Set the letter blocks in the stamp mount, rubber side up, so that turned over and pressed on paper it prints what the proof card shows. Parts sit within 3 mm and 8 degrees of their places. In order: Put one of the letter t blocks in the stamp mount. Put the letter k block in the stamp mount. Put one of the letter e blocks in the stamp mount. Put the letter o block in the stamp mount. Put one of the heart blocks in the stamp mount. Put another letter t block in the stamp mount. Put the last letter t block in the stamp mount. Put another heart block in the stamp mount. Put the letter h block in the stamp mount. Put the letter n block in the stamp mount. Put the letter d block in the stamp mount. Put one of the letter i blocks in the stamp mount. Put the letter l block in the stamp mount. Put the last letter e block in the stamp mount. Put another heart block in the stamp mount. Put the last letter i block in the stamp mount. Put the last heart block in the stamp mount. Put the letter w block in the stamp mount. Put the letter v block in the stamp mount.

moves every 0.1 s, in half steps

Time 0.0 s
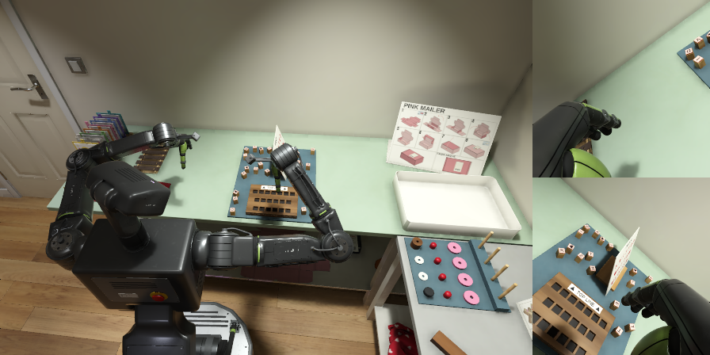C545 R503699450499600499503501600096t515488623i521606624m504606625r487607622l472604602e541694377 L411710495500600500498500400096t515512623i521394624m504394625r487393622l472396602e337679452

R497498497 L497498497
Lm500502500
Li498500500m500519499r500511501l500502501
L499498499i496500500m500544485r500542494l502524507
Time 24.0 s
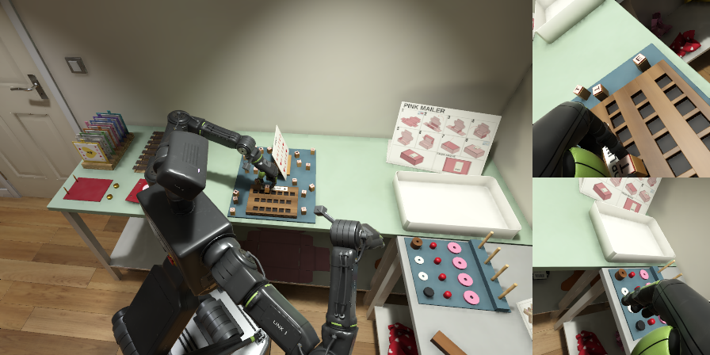C545 R558699376499600500578501562096t515488623i521606624m504606625r487607622l472604602e526694300 L493753490491599493401491512006t515468624i515439626m507456563r490458556l478458551e403689522

L497498500
hold
hold
hold
L496498501
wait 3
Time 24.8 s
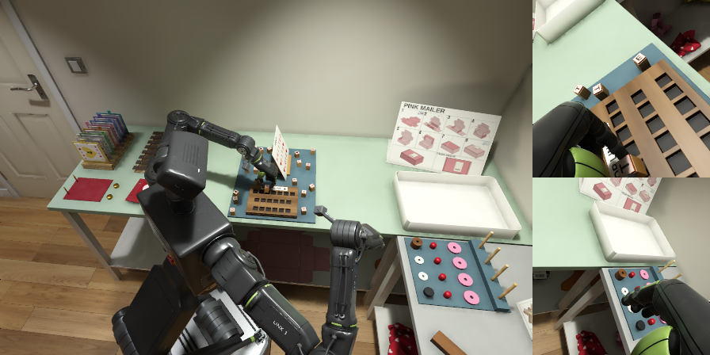C545 R558699376499600500578501562096t515488623i521606624m504606625r487607622l472604602e526694300 L493753491491599493401492512006t515468624i515439626m507456563r490458556l478458551e403689522

L499500499499500501500
L500504500499500504500
L501508501
L500510500500500503500e508496500
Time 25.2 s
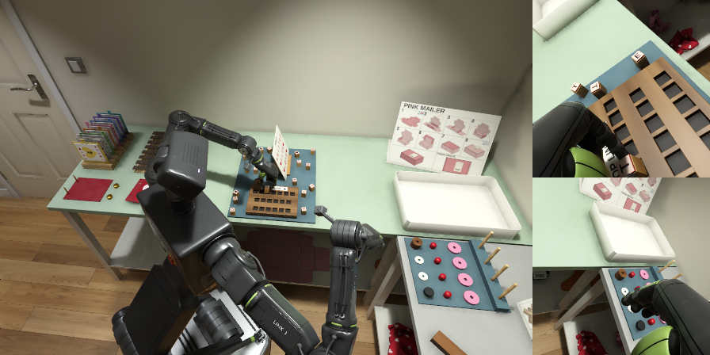C545 R558699376499600500578501562096t515488623i521606624m504606625r487607622l472604602e526694300 L493754491489599492401490512006t515468624i515439626m507456563r490458556l478458551e404689522

L500508500
L501502501
L501502504
L499504501506498494500
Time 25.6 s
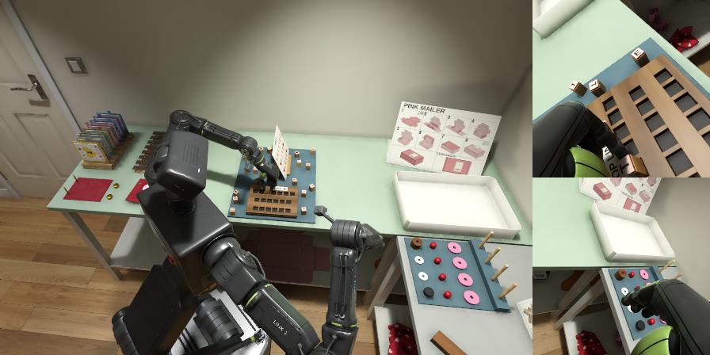C545 R558699376499600500578501562096t515488623i521606624m504606625r487607622l472604602e526694300 L494756491488599493401489511006t515468624i515439626m507456563r490458556l478458551e405689522

L493506496511498486500
L491506494511500486500
L493506496507502490500
L496506499503500494500
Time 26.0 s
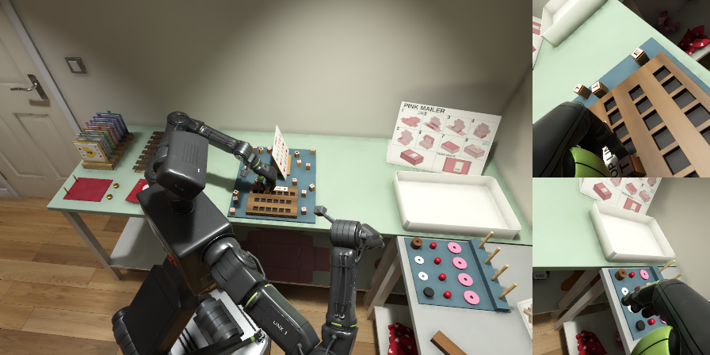C545 R558699376499600500578501562096t515488623i521606624m504606625r487607622l472604602e526694300 L493758490497600499401497511006t515468624i515439626m507456563r490458556l478458551e402691522

L497504497
L499500499
hold
hold
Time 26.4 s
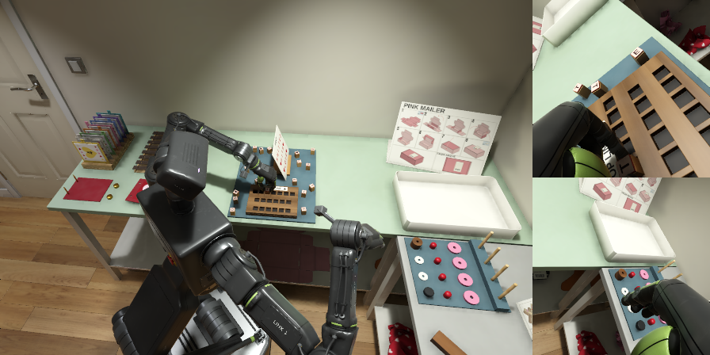C545 R558699376499600500578501562096t515488623i521606624m504606625r487607622l472604602e526694300 L493758490497600499401497511006t515468624i515439626m507456563r490458556l478458551e402691522

Lt501492498i501508497
Lt500499500i500501500
Lt500502500i500498500
Lt500504500i500496500
Lt500506500i500494500m500500502r500501502l500501501
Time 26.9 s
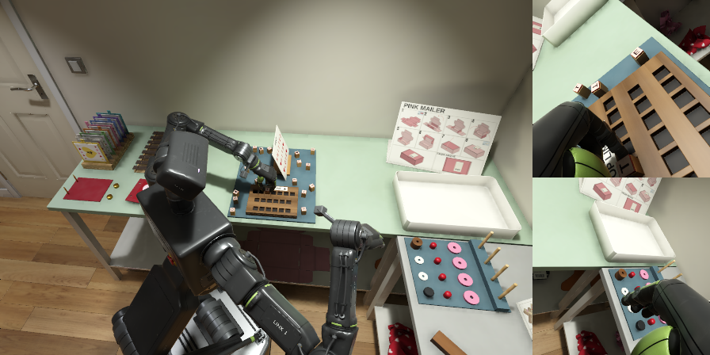C545 R558699376499600500578501562096t515488623i521606624m504606625r487607622l472604602e526694300 L493758490497600499401497511010t515471624i515436626m507456563r490458556l478458551e402691522

Li500495500m500500504r500501504
Lt500502500m500500506l500502505
Li500500499m499500506r500501506l501501504
L497488500m499500506
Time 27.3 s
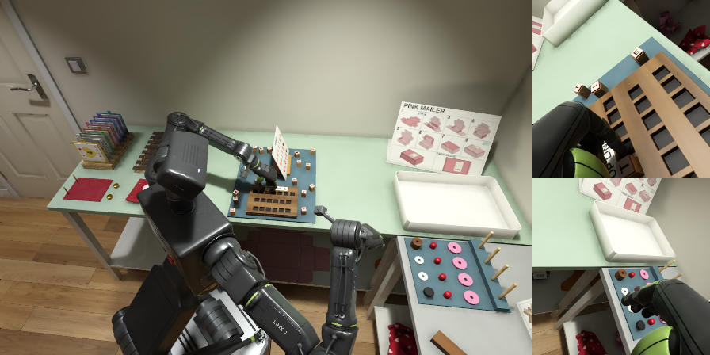C545 R558699376499600500578501562096t515488623i521606624m504606625r487607622l472604602e526694300 L493758490497600499401497511016t515475624i515432626m507456568r490459561l478460555e402691522

L497464500i500501500m499499503r500500504l501500502
L483450503501490499500m500500502r500500502l500500502
L451458508501470499500m500500502r500500502
L431472519501452499500l500500502
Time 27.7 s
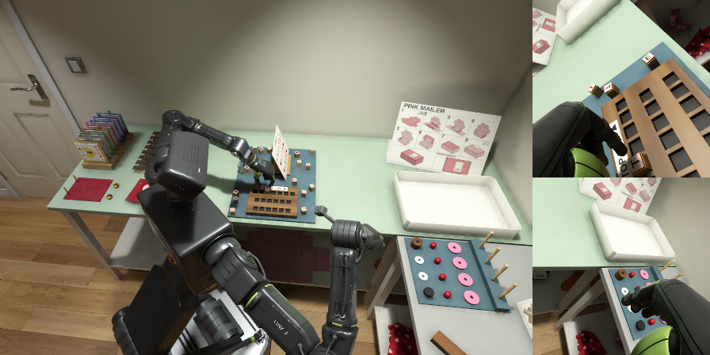C545 R558699376499600500578501562096t515488623i521606624m504606625r487607622l472604602e526694300 L488750491498600500400498500016t515475624i515432626m506456572r490460565l478460558e396689522

L437488539501444499500m500500502
L460500553501444499500e462500493
L485510558501452499500
L502518552501464499500
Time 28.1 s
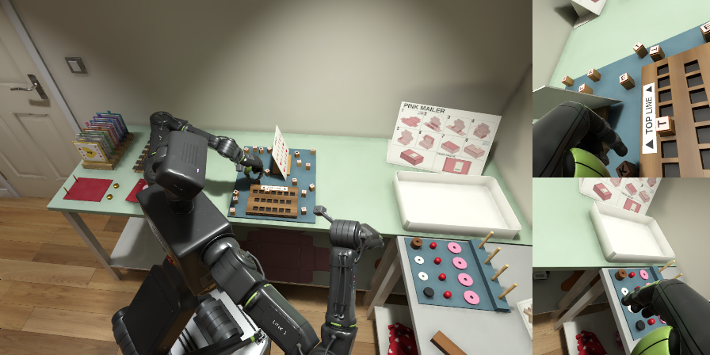C545 R557699376499600500579501562096t515488623i521606624m504606625r487607622l472604602e526695300 L479749501500600500408500461015t515475624i515432626m506456574r490460566l478460559e386689520

L508522538500476500500
L506518523500486500500
L502508510
hold
